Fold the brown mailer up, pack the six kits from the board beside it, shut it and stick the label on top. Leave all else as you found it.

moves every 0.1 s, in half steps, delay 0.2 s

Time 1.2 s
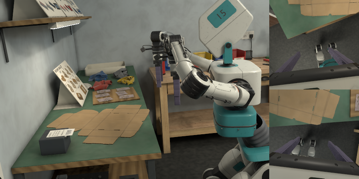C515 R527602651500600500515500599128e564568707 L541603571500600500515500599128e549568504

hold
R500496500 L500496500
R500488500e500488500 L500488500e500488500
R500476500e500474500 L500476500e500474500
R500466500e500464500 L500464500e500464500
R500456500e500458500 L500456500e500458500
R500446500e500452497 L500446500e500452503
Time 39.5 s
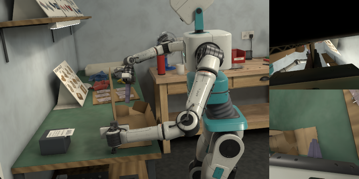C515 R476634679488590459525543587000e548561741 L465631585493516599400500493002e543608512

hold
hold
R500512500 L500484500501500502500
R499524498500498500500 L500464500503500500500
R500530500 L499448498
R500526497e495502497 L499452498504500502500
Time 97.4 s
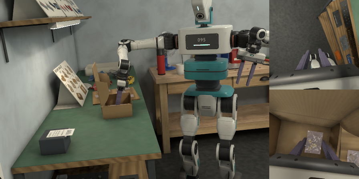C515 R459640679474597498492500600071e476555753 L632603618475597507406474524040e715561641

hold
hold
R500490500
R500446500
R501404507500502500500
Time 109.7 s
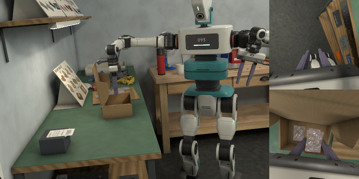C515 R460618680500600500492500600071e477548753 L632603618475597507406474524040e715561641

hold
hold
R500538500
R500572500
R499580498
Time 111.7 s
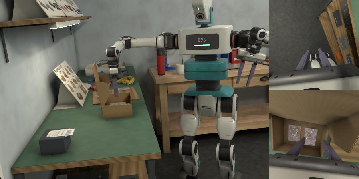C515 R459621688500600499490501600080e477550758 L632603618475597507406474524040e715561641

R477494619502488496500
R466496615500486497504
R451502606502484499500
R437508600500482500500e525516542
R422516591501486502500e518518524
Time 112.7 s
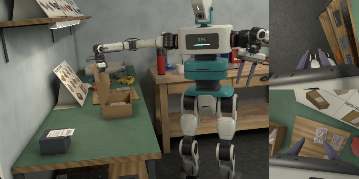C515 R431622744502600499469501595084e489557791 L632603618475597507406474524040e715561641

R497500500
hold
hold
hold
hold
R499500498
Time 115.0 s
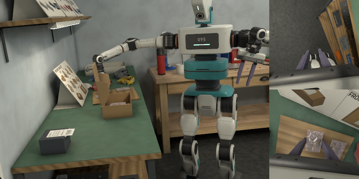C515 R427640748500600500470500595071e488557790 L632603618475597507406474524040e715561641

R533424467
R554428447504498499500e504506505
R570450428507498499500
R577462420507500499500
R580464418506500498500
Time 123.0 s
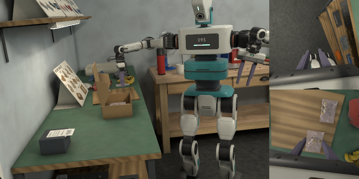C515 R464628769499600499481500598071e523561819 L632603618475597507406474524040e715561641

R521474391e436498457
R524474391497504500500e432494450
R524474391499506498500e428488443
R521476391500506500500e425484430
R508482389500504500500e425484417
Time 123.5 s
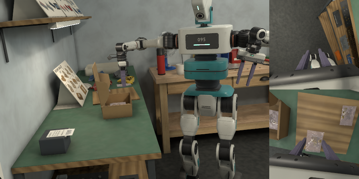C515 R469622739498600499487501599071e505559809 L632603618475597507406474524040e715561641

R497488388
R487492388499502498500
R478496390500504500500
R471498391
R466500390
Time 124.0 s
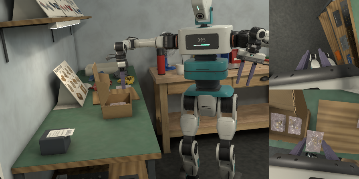C515 R469618708499600500490500600071e485554785 L632603618475597507406474524040e715561641

R463502390499502498500
R466502400e486484399
R480502439
R490498479498500504500
hold
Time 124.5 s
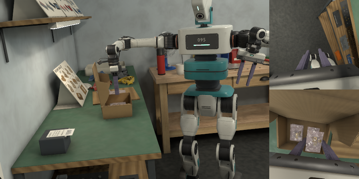C515 R461618680501600501492499600071e476550755 L632603618475597507406474524040e715561641

hold
hold
hold
R498530501
R496558501
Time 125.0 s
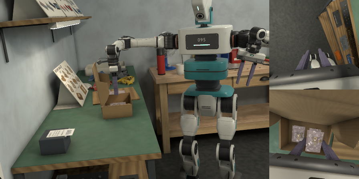C515 R460618679500600500492500600071e476549752 L632603618475597507406474524040e715561641

R496564501
R497552500
R498536501
R498520501500500500514
R500508500500500500509
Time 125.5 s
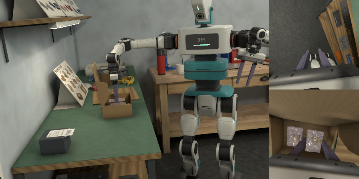C515 R459631679500600500492500600071e476552751 L632603618475597507406474524040e715561641

R500502500
hold
R500492503
R497452518498498501500
R492416540498496504500
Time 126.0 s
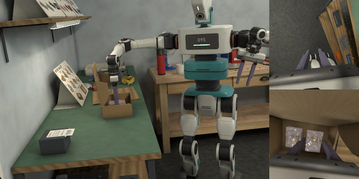C515 R459633679500600500492500600080e476553751 L632603618475597507406474524040e715561641

R486430577499494511500
R478468607500490516500
R472490622499490514500
R469496622497492513500
R468500621499492511500e555520606
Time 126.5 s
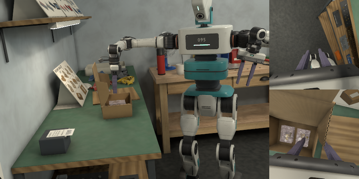C515 R455619699491600498486500599080e479552769 L632603618475597507406474524040e715561641

R465502620499494508504e559522599
R462504620498496507500e565518589
R460506620498496507500e564520574
R454508617498498504500
R453510615497498503500
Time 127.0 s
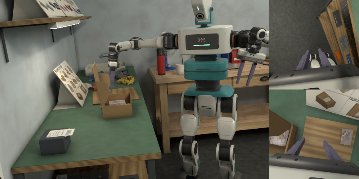C515 R446619732481598494480502598084e494557798 L632603618475597507406474524040e715561641

R449510616
R446510613501500504500e532506526
R443510613504500507500e527510519
R445508606505498509500e519506513
R466504565504498507500e512500508
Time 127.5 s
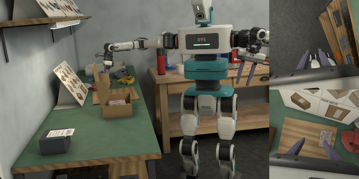C515 R432622764479597492478503598084e508560811 L632603618475597507406474524040e715561641

R490502522e505502503
R498500501
hold
hold
hold
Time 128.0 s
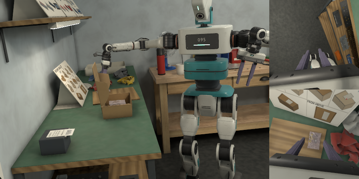C515 R426623775475597494477501597084e511561813 L632603618475597507406474524040e715561641

R500532500
R498562501
R497566503500502500500e502514499
R497556503e500516497
R498538501
R498522501501500502460
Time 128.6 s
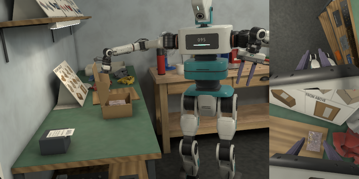C515 R426633776475597494478500597084e510563812 L632603618475597507406474524040e715561641

R500510500500500500460
R500502500500500500460
hold
R501500502500500500460
R500500500500500500490
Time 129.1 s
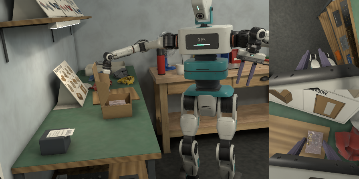C515 R426639776475597494478500597071e510564812 L632603618475597507406474524040e715561641

R502494496500500500490
R510462478500500500490
R524434457501502502500e504490505
R540446430503502500500e496492498
R548472408503502500500e484490490
R550484398503502500500e476492484
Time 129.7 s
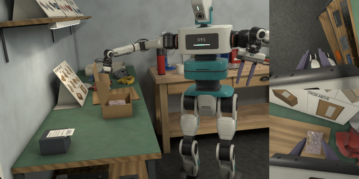C515 R428631771474596495478499598071e511562812 L632603618475597507406474524040e715561641

R553486398503502500500e467490476
R557482400e464490473
R558480402499502498500e460496465
R560478403e459492464
R561476405e454488455
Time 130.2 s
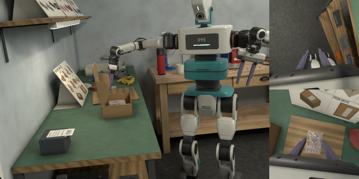C515 R442625745473596498480496598071e504560807 L632603618475597507406474524040e715561641

R564474405496496498500e456490451
R561470402493496498500e458494449
R554472400490496498500
R542472394490498498500
R525482390
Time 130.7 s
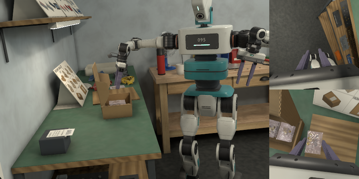C515 R459618718473596495480499598071e491558795 L632603618475597507406474524040e715561641

R509492386496504498500
R499500383497506497500
R493504386500508500500
R489508387501508502500
R484510388503510500500e494482377
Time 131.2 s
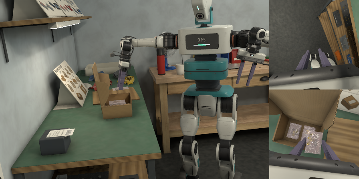C515 R465614687475597492482504598071e479551768 L632603618475597507406474524040e715561641

R482512388503510500500e505484376
R482510395503508503500
R490506435
R496502480498502501500
hold
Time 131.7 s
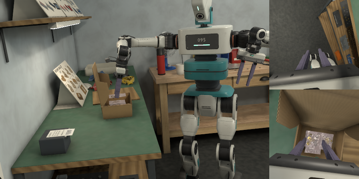C515 R461617657475597498491499600071e478547733 L632603618475597507406474524040e715561641

hold
hold
hold
R500528500
R500556500
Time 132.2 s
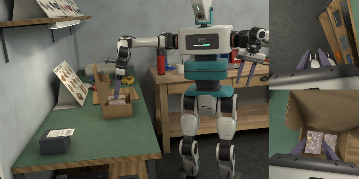C515 R461617654474597498492500600071e479547731 L632603618475597507406474524040e715561641

R500564500
R500554500
R501536502
R501520502500500500514
R500508500500500500509
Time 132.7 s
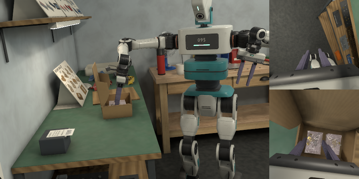C515 R461629654474597498492500600071e479552730 L632603618475597507406474524040e715561641

hold
hold
hold
hold
R500492503
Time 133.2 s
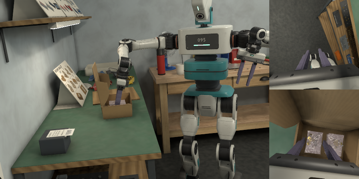C515 R461632654474597498492500600080e479553729 L632603618475597507406474524040e715561641

R497450505
R492406509496504501500
R480390520481518505500
R468394530465532508500
R461396538458536512500
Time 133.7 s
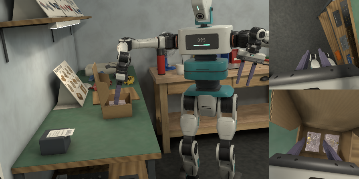C515 R460621655474596497493501600080e478549732 L632603618475597507406474524040e715561641

R462394539458534512482
R466392537458532512500
R469390534456530513462
R469388529455528514500
R467388525453528513475
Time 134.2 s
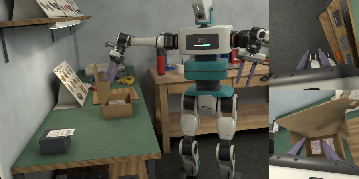C515 R451592665459587472521539590065e477547758 L632603618475597507406474524040e715561641

R455402522451530510500
R439424517450534508479
R415460517451538504500
R402492514459538501500
R435504510476526499500
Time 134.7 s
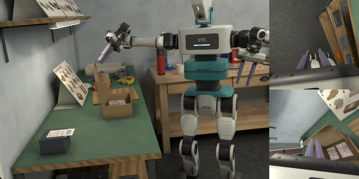C515 R439564672439563452536576554000e481550774 L632603618475597507406474524040e715561641

R478502502
hold
hold
R500502500
hold
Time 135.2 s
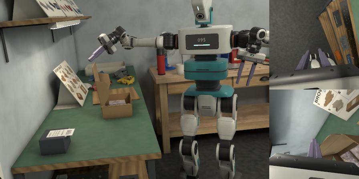C515 R426563674430553452544585530000e481551777 L632603618475597507406474524040e715561641

R500504500
R497518503
R493530504
R494528502
R501518502
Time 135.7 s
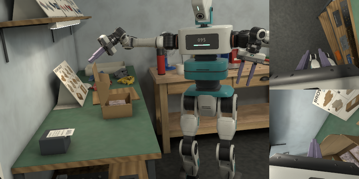C515 R425566674430553453544585530000e482552777 L632603618475597507406474524040e715561641

R514508501
R525502502
R533504501500502500500
R534508503
R535516502
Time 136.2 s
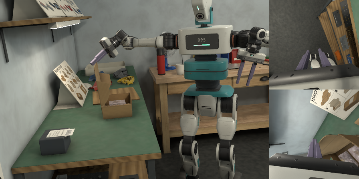C515 R429568675430553453544585530000e482552779 L632603618475597507406474524040e715561641

R535524502
R535532502
R533542501
R527550501
R523556502
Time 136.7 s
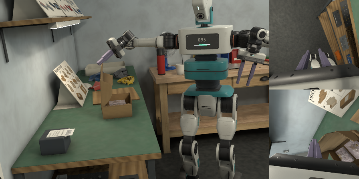C515 R439569676428551452542586528000e483553781 L632603618475597507406474524040e715561641

R516560500
R513546500
R513540500
R506546500
R500546500
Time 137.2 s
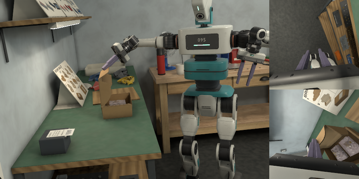C515 R445579676429552452543586528000e484553782 L632603618475597507406474524040e715561641

R497544500
R494542500
R490540498503500495520
R481522493508510485500
R476506486517520473540
